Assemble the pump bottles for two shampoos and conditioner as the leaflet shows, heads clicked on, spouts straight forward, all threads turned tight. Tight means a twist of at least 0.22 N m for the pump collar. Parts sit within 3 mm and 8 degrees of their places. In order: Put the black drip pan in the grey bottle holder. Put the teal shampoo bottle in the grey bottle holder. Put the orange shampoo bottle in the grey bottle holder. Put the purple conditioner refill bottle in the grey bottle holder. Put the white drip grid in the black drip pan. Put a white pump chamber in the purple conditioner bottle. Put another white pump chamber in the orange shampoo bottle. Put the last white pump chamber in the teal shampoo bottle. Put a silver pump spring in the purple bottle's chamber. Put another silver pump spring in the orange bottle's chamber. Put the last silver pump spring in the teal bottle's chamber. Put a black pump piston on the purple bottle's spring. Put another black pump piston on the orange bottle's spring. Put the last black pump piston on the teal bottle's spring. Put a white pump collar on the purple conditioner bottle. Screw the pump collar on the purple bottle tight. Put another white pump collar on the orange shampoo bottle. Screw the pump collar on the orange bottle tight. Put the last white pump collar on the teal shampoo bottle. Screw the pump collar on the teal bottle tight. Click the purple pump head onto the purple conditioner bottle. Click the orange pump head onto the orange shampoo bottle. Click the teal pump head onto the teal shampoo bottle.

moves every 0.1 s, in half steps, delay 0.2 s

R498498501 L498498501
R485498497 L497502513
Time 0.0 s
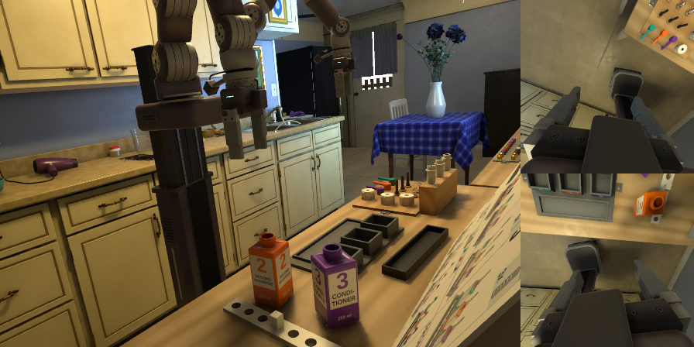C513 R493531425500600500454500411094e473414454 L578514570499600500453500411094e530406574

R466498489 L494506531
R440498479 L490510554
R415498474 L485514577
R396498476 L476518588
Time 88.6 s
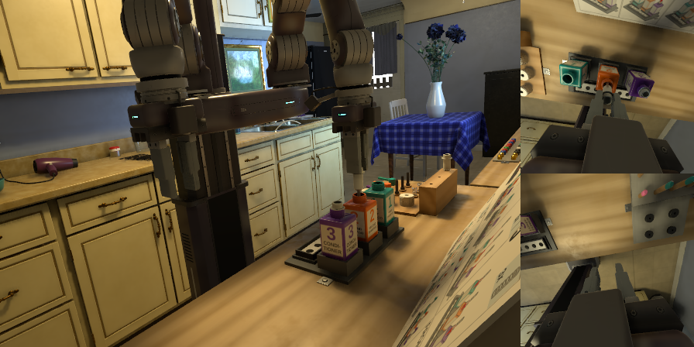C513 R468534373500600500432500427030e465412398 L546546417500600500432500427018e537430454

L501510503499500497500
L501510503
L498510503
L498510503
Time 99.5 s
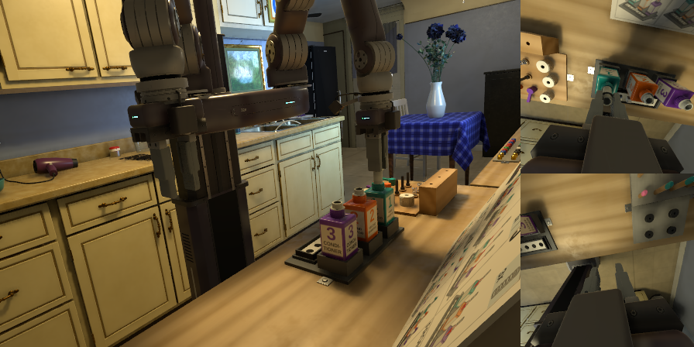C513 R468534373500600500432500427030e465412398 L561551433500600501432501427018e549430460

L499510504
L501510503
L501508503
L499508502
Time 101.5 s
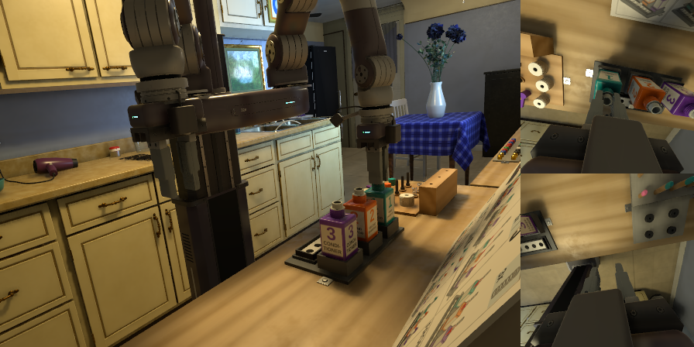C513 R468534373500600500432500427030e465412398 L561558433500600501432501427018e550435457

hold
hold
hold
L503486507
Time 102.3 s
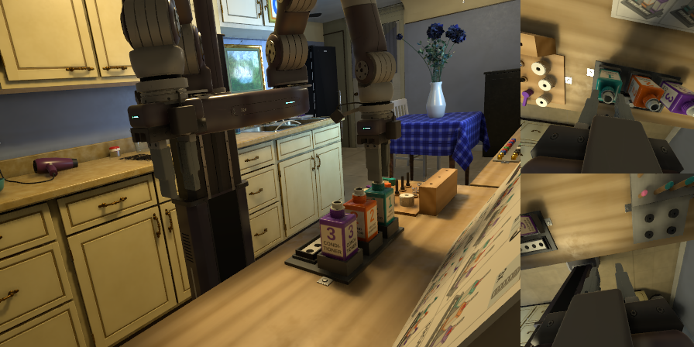C513 R468534372500600500432500427030e465412398 L562554435500600501432501427032e551431460

L568514581500500500492
L569526582
L567532583
L565534582
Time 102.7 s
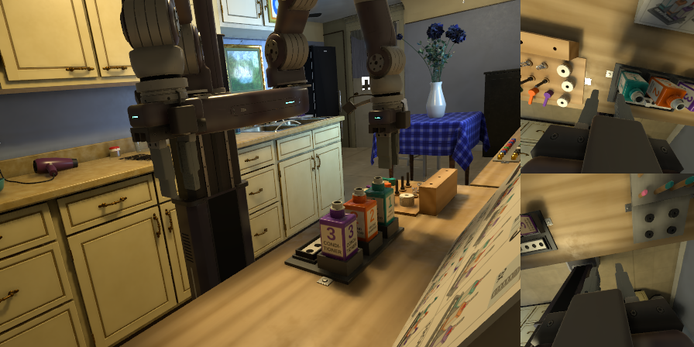C513 R468534373500600500432500427030e465412398 L575554450499600500432500427024e562431469

L565536579
L565540579
L565544579
L560546575
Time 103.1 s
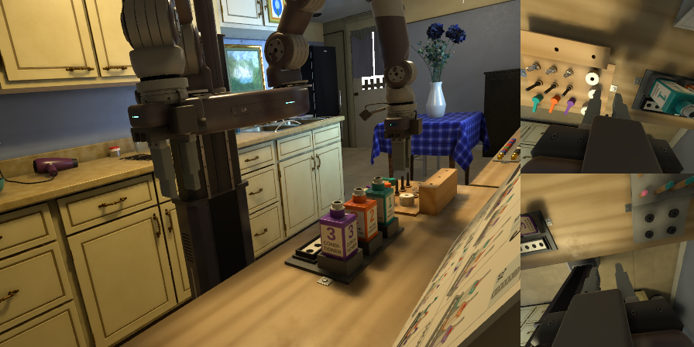C513 R468534373500600500432500427030e464412398 L589562466499600500432499427024e576437479

L554550569
L540550552
L522544528499500497500
L509526511
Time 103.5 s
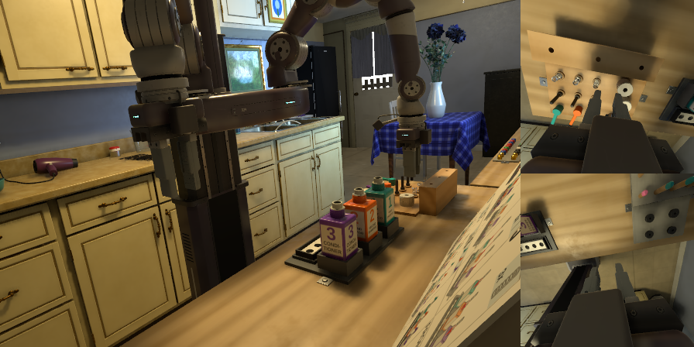C513 R468534373500600500432500427030e465412398 L602573482499600500432499427024e586448488

L501510506
hold
hold
L496510499501500498500
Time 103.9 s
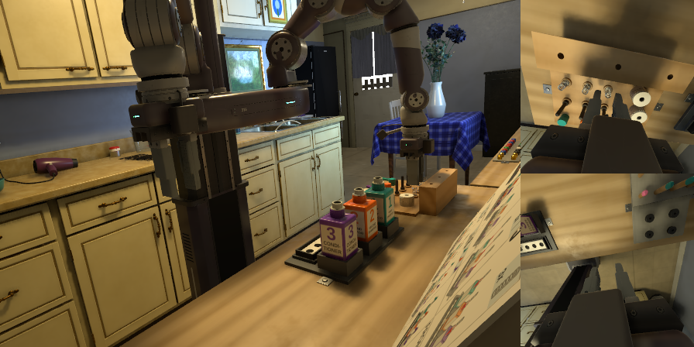C513 R468534373500600500432500427030e465412398 L603577483500600499432499427024e588451489

L496520499
L497522501
L497520501
hold
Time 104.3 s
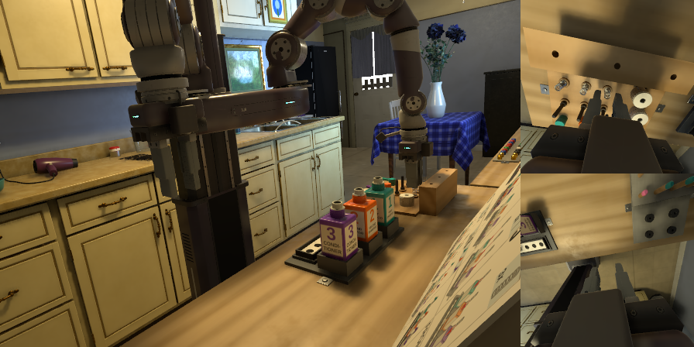C513 R468534373500600500432500427030e465412398 L603580483500600500432500427024e588454488

L499502502
hold
L499500502500500500485
hold
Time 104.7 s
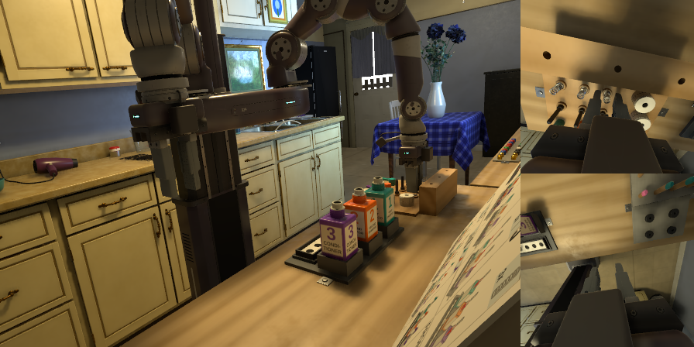C513 R468534373500600500432500427030e465412398 L602582483500600500432500427024e589456488

L499498502
hold
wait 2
L497478501
L493454495
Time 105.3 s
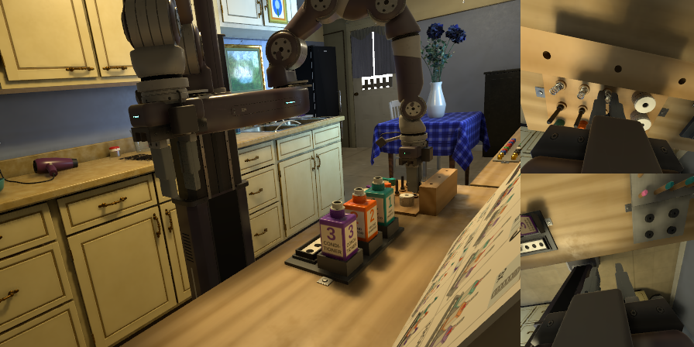C513 R468534373500600500432500427030e465412398 L602582483500600500432500427011e589456488

L479434478
L461426461
L447428443
L437438432
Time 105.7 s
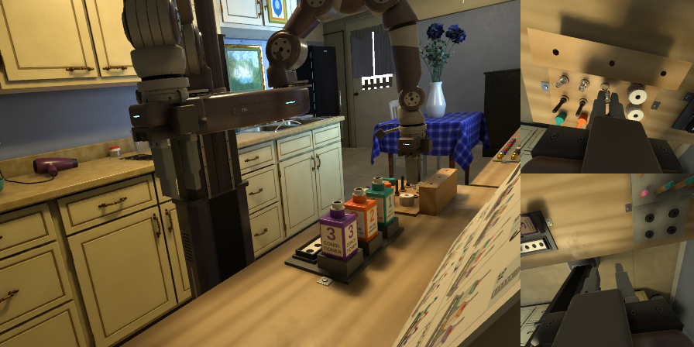C513 R468534373500600500432500427030e465412398 L599570478501600500432501427011e583444485

L434448427
L432452426
L429456424
L427460423
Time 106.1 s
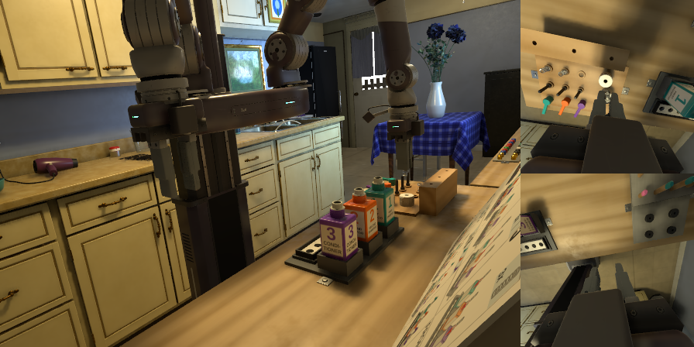C513 R468534373500600500432500427030e465412398 L587559465501600501432501427011e569433475

L426462421
L426464421
L427466420
L427468420
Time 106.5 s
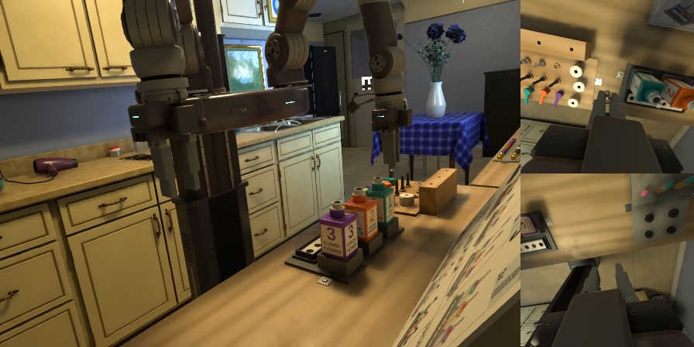C513 R468534373500600500432500427030e465412398 L570550446502600501432502427011e555427467

L427468420
L427470420
L425474419498502503500
L424476420
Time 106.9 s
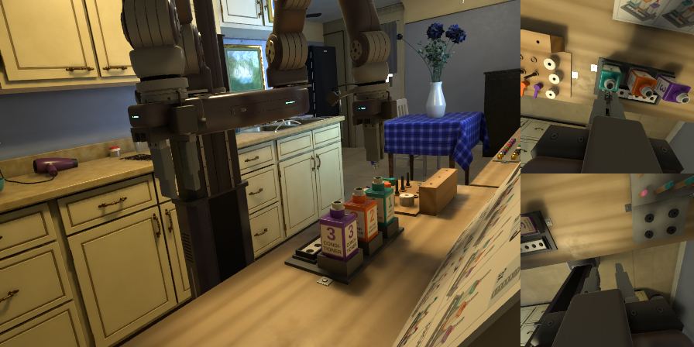C513 R468534373500600500432500427030e465412398 L557544431502600501432502427011e542425461

L423482418
L425492419
L429508424
L438524435
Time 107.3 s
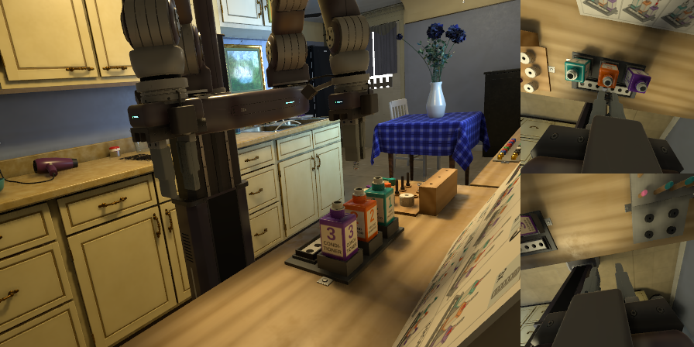C513 R468534373500600500432500427030e465412398 L539540411501600501431502427011e532428454

L461536458
L483540483
L495526497
hold
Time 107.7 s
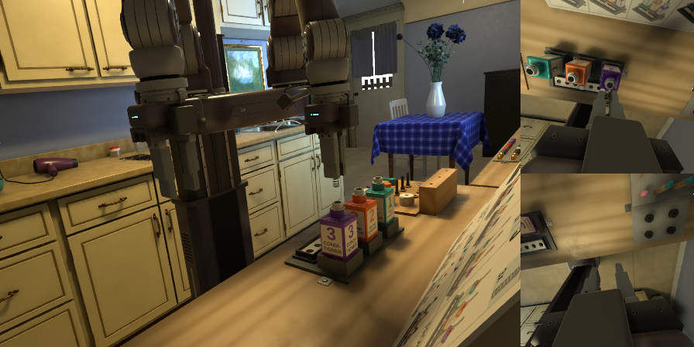C513 R468534372500600500432500427030e465412398 L531546401501600501431502427011e528437447

hold
hold
hold
L502502504
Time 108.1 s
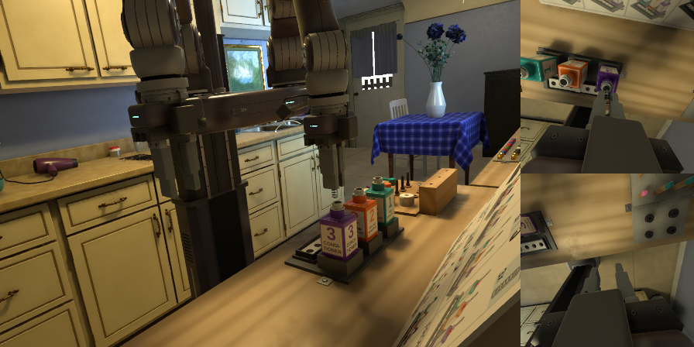C513 R468534373500600500432500427030e465412398 L530548401501600500431501427011e528437447

L505506503499500502500
L505508503
L501510503
L499510502
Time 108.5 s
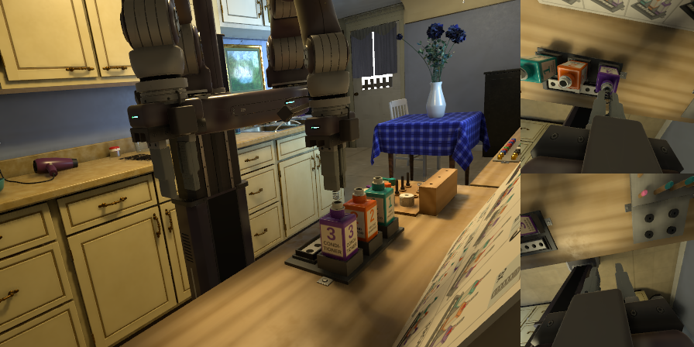C513 R468534373500600500432500427030e465412398 L531550401500600500431500427011e528438446

L499510502
L501510503
L501510503
L501508503
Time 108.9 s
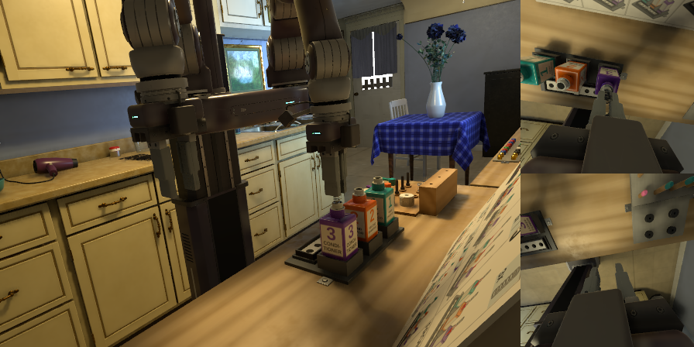C513 R468534372500600500432500427030e465412398 L531552401500600500431500427011e528440445

L501508503
L499510504
L499510504
hold
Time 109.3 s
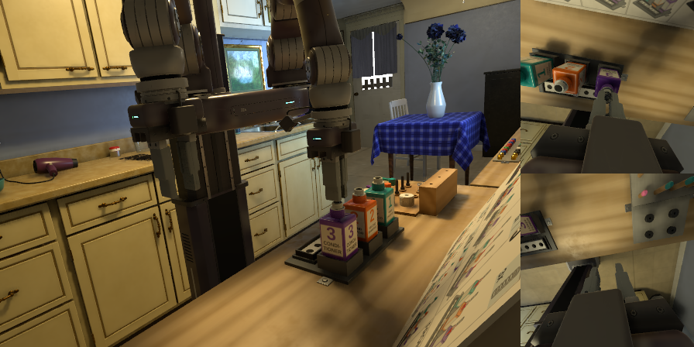C513 R468534373500600500432500427030e465412398 L531554401500600500431500427011e528442445

hold
hold
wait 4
L501498503498500499510
hold
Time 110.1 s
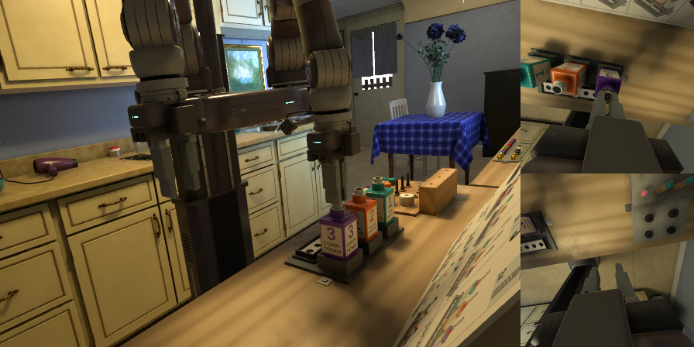C513 R468534373500600500432500427030e465412398 L531555401500600500431500427011e528442444

hold
hold
L501488506
L503470507
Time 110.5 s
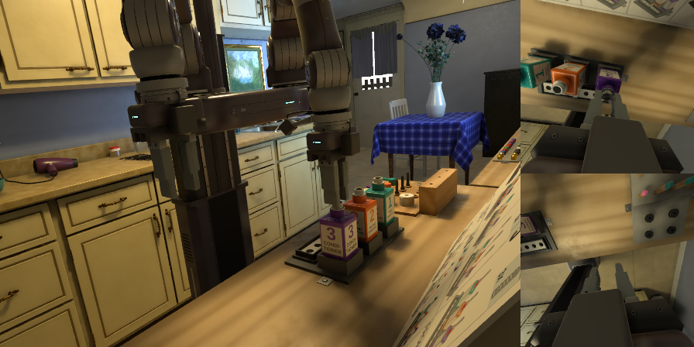C513 R468534373500600500432500427030e465412398 L531555401500600499431500427021e528442444

L515458520
L537456545
L556468566
L566486577
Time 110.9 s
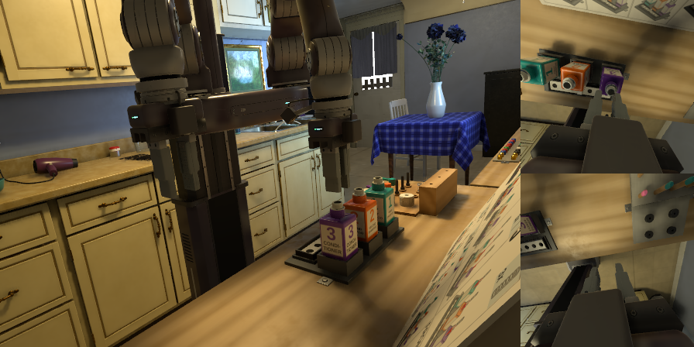C513 R468534372500600500432500427030e465412398 L535548405500600499431499427021e531435449

L569500582
L569510582503498499500
L571514581
L571518581
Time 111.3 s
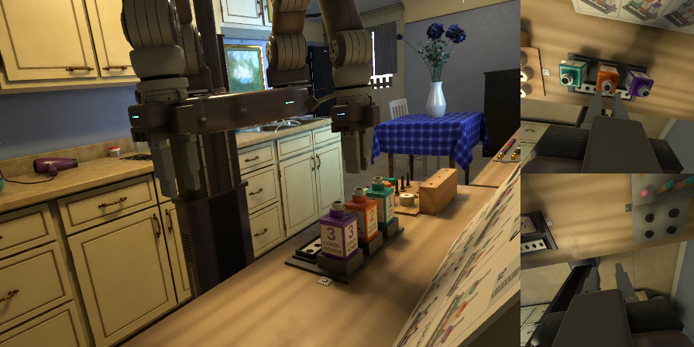C513 R468534373500600500432500427030e465412398 L549547422500600499432499427021e540429457

L569520582501500498503
L569522582
L569524582
L569526582
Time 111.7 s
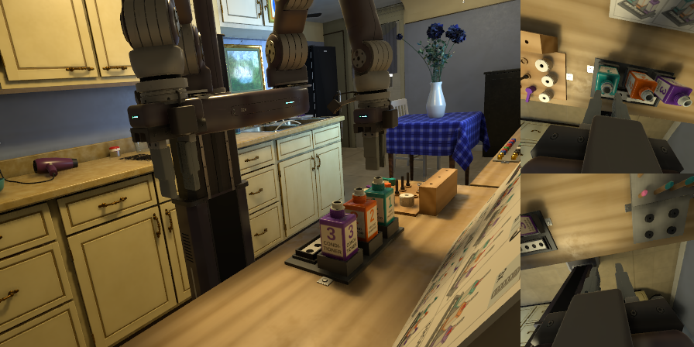C513 R468534373500600500432500427030e465412398 L564551438500600499432499427024e551429463

L568526581
L569526580
L568528581
L568528581
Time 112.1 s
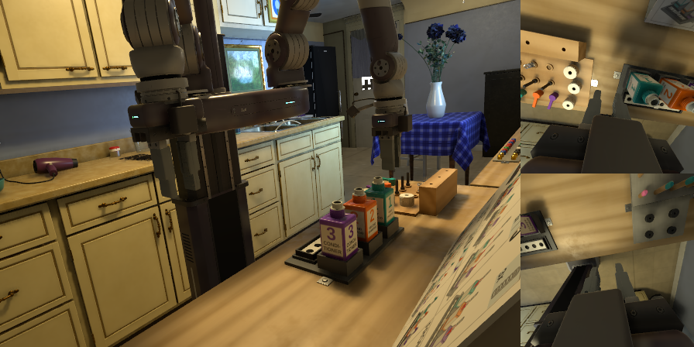C513 R468534373500600500432500427030e465412398 L579557455499600499432499427024e564432471

L569530580
L568530581
L568532581
L566534580
